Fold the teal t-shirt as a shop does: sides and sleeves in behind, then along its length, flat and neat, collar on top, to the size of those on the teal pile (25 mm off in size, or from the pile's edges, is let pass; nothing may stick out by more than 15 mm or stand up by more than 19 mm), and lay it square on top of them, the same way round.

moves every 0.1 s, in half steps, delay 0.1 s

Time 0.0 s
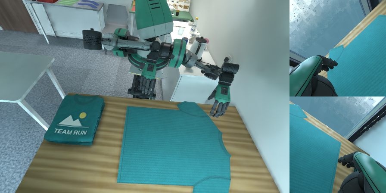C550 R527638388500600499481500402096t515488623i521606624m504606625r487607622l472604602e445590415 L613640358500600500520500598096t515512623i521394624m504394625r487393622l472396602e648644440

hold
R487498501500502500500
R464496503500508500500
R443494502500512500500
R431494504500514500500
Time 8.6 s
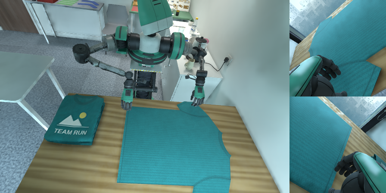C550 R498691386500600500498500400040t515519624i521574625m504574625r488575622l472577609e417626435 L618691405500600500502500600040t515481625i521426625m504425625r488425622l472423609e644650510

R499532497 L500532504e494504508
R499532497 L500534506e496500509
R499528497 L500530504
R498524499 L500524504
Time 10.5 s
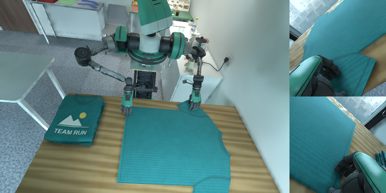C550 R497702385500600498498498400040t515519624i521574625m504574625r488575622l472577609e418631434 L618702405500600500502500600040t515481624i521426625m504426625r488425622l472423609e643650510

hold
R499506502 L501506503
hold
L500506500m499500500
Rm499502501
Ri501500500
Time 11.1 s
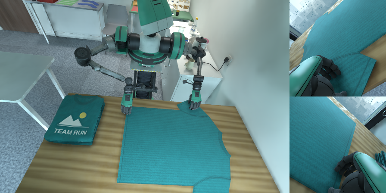C550 R497702385500600499498499400040t515520625i521574625m504574625r488575622l472577609e418631434 L618702405500600500502500600040t515481625i521426625m503426625r488425622l472423609e643651511

hold
Lt500500499
hold
Rt501501499i500498500m500499500r500498500l500498500 Lt500498499i500502500m501502500r500502500l500502500
R499506497t501507499i499497500m500498500r500494500l500494500 Lt501489499i500505500r500506500l500505500
Rt501515497i499493499m500496499r500494500 L501508498t502475495i500512498m501506499
R499506497t502528492i499487497m500493498 Lt504461486i500521494m500510497l500504500
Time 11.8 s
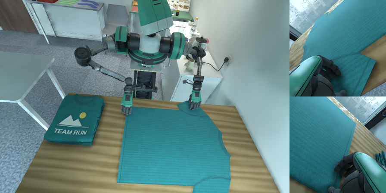C550 R497702385500600499498499400032t516526624i521572625m504572625r488570622l472572609e418631434 L618702405500600499502501600028t515472623i521429625m504428625r488429622l472427609e643651510

R499506497t504538484i499479494m501488497r500497500l500497500 L501506498t505460480i499525492m500514496r500504500l500504500
R499506497t504532485i500480494m501488497r500496500l500497500 L501504498t503476487i499517494m500511497r500506500l500506500
R500504496t502517492r500494500l500495500 L500504496t502490496i499512497m500506500r500507500l500506500
R500504496t501509497i500489497m500495500r500494500l500494500 L500506496500500500500t501497501i500511498m500503501r500506500l500506500
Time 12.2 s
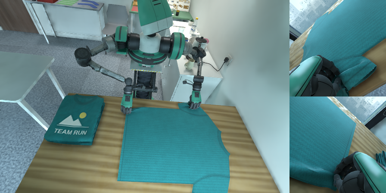C550 R497702384500600499498499400000t518550617i521562623m505561622r488566622l472568609e418631434 L618703404500600500502500600000t516450616i520438623m504439622r488435622l472433609e643651510

R500506496t500504499i499491498m500497500r500495500l500494500 Lt501500502i500509498m500502501r500504500l501505500
R500506494502500501500t499500501i499492499m500498501r500496500 L502506496t500502503i500507499r500504500l501505500
Rt499499502i500493499r500497500l501497500 L500506494t500504503r500504500
R500508494r500497500l501498500 Lt500505503i500505499m500501500l500503500
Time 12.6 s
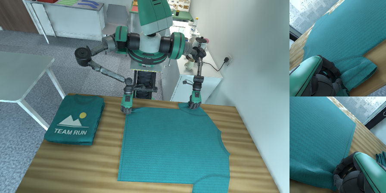C550 R497702384500600499498499400000t517548618i521560624m505560623r488560622l472562609e419631434 L618703403500600499502501600000t516453619i521440624m504440624r488441622l473439609e644651509

R500508496t500503500i500493498m500498500l500497500 L500508494t501501501i500505498m500501500r500502500
R500508496t501509497i499491497m500497499r500498500 Lt502492497i500508497m500503499r500502500
R498506495t502513494i499489496m500495499r500498500l500498500 L500506496t502487494i500510497m500504499l500501500
R499506493t503523487i499483493m500493497 L500506496t504475486i499517493m500507497
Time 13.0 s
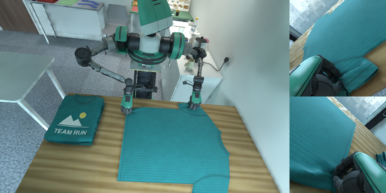C550 R497702383500600499498499400000t516547620i520559624m504558624r488558622l472559609e419631433 L618703403500600499502501600000t515456620i521442624m504443623r488443622l472441609e644651508

R499506493t504527483i499480491m500491496 L500506494t505469481i499520491m500508497l500501500
R499506493t505530481i499477490m500491496r500499500l500499500 Lt506468480i499521490m501508497r500501500l500501500
Rt506530480m500490496r500499500 L502506494t506467479i499523490m501508497l500502500
R498506495t506530480i501475489r500498500l500498500 L502506494i500524489m501509496r500502500
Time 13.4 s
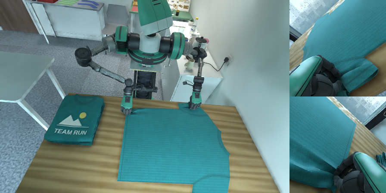C550 R497702382500600499498499400000t516550619i523559624m504556623r488556622l472558609e419631433 L618703402500600499502501600000t514454620i519441624m504444623r488444622l472442609e644651507

R502508496t505529480m501490496r500498500l500497500 L502508494t507467478i500525489m500510496r500502500l500502500
R502508496t505529480m501490496r500498500 L499508497t506467478r500502500l500502500
Ri496476489r500498500 Li498525488m501511495r500502500
R499506497 L498506499i497525488
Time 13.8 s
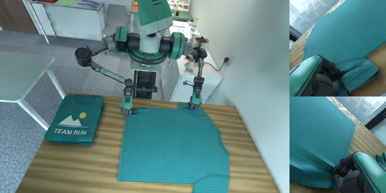C550 R497702381500600499498499400000t516551619i523558625m503555624r488554622l472555609e419631433 L618703401500600499502501600000t515452620i522442625m503445623r488447622l472445609e645651506

Ri496475488m501490495l500499500 Lt507468478i497526488l500501500
Rt506530479m502490495r500499500 L501506498i498526488r500501500
hold
Lt506467478m501511495l500501500
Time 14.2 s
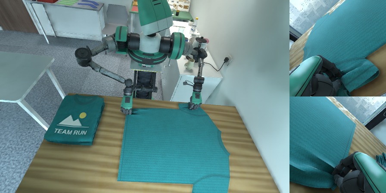C550 R497702381500600499498499400000t516551619i523558625m504555624r488553622l472555609e419630433 L618702401500600499502501600000t515452620i522442625m504445624r488448622l472446609e645651506

R500508500m500489495
Li497526487
Ri496475488 Li497527487r500501500
Rr500499500l500499500 Lm500512494
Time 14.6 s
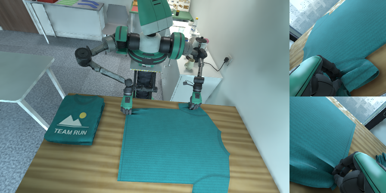C550 R497702381500600499498499400000t516551619i523558625m503555624r488552622l472554609e419631433 L618702401500600499502501600000t515452620i523442625m505445624r488448622l472446609e645651506

R498502499504500500500 L501492498504500500500t506467477
R499494497506500500500t506531479i497474488m502489495 L500474496506500500500l500501500
R498486495508500501500 L499458491506500500500
R500480494508500501500 L501450487507500499500
